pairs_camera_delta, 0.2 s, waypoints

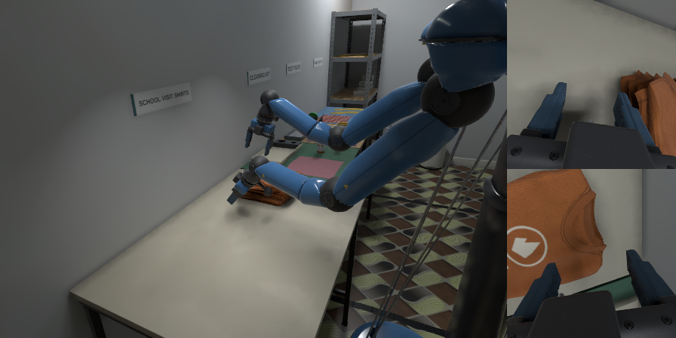R 16 -89 1334, -22 86 46, -87 -39 31, 85. L -71 105 1233, -41 51 76, 51 -56 65, 61. Base. Camera 619, -3 -93 -37

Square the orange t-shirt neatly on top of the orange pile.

R: position x=+31 y=-37 z=+36 rotation rx=+3.5 ry=-0.5 rz=+2.0 grip=+9 | L: rotation rx=+0.3 ry=-0.5 rz=+0.0 | base forward=+1 left=+0 turn_left=+0.0
